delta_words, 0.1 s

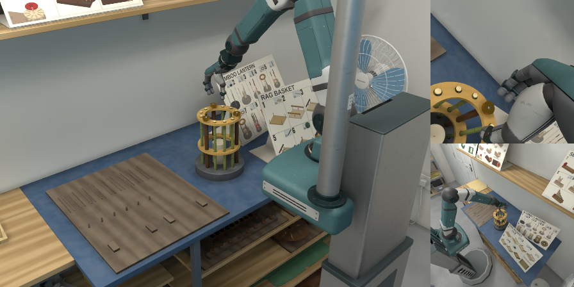R -7 618 1492, 6 100 6, -64 -1 76, 52, tips 15 14 124, 21 80 125, 4 80 125. Base. Camera 1764, -1 48 88, 100 2 0

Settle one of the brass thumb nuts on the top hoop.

R right 26 up 28 near 44 tipnear 1 cw 3 tipleft 2 open 9t500495500i500505500m500505500 B500500500
